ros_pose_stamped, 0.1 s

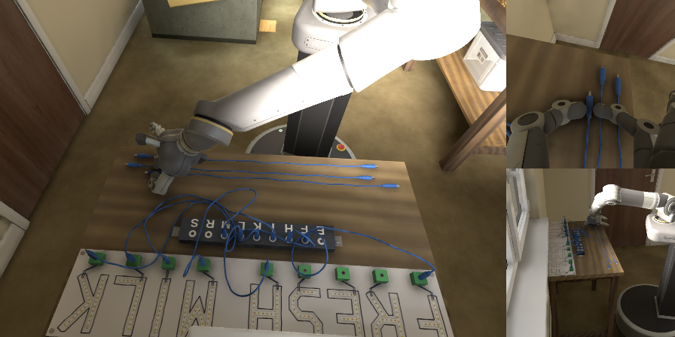R 568 -330 10, 11 -63 -77, -93 -34 14, 10, tips 0 -19 158, 30 125 157, 0 14 160, -30 125 157. Base. Camera 892 53 645, -54 -19 -82, -35 94 2
pose: {position: {x: 0.5684, y: -0.3303, z: 0.0102}, orientation: {x: 0.785, y: -0.518, z: 0.235, w: 0.247}}
gripper: {position: 0.0099}
thumb: {thumb_x: 0.0000, thumb_y: -0.0189, thumb_z: 0.1584}
index: {index_x: 0.0303, index_y: 0.1251, index_z: 0.1565}
middle: {middle_x: 0.0000, middle_y: 0.0143, middle_z: 0.1602}
ring: {ring_x: -0.0303, ring_y: 0.1246, ring_z: 0.1570}
base: {forward: 0.0000, left: 0.0000, turn_left: 0.000}

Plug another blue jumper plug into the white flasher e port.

pose: {position: {x: 0.5689, y: -0.3299, z: 0.0076}, orientation: {x: 0.785, y: -0.517, z: 0.235, w: 0.246}}
gripper: {position: 0.0020}
thumb: {thumb_x: 0.0000, thumb_y: -0.0158, thumb_z: 0.1583}
index: {index_x: 0.0303, index_y: 0.1257, index_z: 0.1564}
middle: {middle_x: 0.0000, middle_y: 0.0093, middle_z: 0.1602}
ring: {ring_x: -0.0303, ring_y: 0.1245, ring_z: 0.1571}
